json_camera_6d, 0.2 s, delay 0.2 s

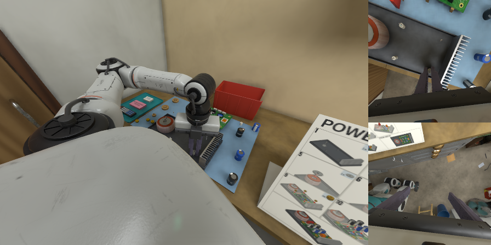R 396 382 -92, 0 74 67, 54 56 -63, 128. L 39 111 470, 0 74 67, 99 10 -11, 10. Base. Head 58 42. Camera 439, 0 -74 -67
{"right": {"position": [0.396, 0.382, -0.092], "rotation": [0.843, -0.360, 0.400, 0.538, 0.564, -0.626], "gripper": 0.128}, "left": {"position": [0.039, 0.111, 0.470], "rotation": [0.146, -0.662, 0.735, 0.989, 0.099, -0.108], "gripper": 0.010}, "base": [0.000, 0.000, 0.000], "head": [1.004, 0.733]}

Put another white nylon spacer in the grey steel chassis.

{"right": {"position": [0.396, 0.382, -0.092], "rotation": [0.843, -0.360, 0.400, 0.538, 0.564, -0.626], "gripper": 0.128}, "left": {"position": [0.039, 0.121, 0.479], "rotation": [0.146, -0.663, 0.734, 0.989, 0.097, -0.109], "gripper": 0.021}, "base": [0.000, 0.000, 0.000], "head": [1.002, 0.733]}
